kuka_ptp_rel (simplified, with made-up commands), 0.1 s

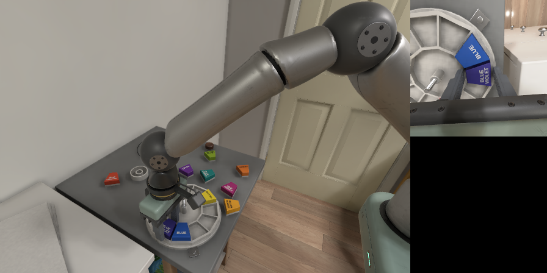R joints -21 47 9 83 -9 50 34, 578 280 853, 0 0 -100, 1 100 0, 49. Torso joints 495. Base. Camera 353 525 1302, 40 -76 -51, -88 -48 3

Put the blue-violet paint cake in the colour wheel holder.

GRIP(56.9)
